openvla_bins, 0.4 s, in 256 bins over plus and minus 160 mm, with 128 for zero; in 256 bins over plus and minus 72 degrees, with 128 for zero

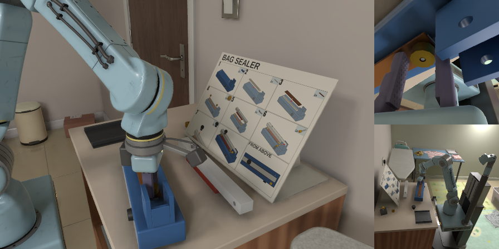R -69 121 525, 2 91 41, -9 41 -91, 32. Base. Camera 398, -2 -91 -40

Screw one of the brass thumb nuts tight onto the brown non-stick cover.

136 127 130 127 56 96 114 128 128 128
